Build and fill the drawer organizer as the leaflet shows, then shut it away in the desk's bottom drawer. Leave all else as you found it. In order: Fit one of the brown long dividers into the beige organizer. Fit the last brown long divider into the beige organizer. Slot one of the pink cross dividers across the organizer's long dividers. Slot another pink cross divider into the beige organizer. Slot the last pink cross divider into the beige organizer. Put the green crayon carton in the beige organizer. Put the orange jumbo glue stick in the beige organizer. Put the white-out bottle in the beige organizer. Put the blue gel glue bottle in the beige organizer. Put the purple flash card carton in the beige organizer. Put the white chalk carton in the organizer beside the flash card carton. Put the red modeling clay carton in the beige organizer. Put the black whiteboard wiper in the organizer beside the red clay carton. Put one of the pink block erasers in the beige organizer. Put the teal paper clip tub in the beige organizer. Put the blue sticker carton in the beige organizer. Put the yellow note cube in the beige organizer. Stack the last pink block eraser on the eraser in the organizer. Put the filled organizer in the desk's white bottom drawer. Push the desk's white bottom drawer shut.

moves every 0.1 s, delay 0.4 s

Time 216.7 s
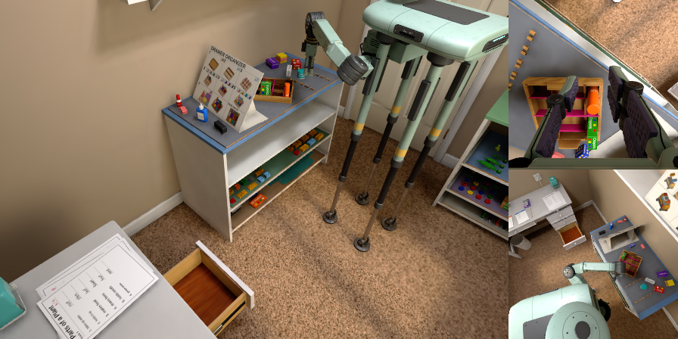C544 R574686629499600500485500401037e600646545

hold
Re494508501
Re489515502
hold
hold
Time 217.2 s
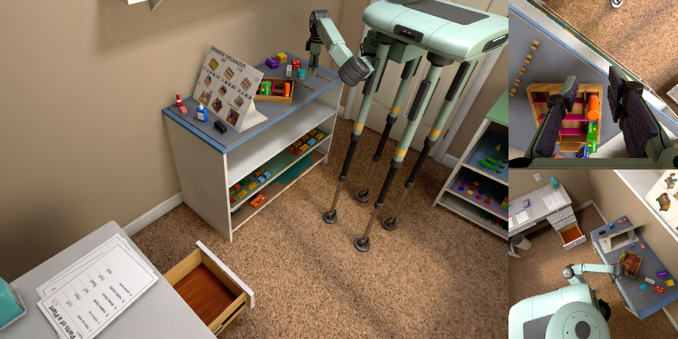C544 R576686629500600500485500401037e600647544

hold
B501501501
B502503505
R500500500 B505508512
B508513520
B511519528
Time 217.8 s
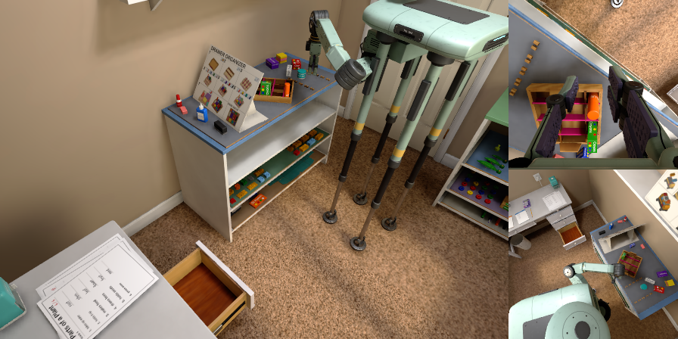C544 R576686629500600500485500401037e597650545

B513523536
B515528543
B517532548
B520536554
B521539559
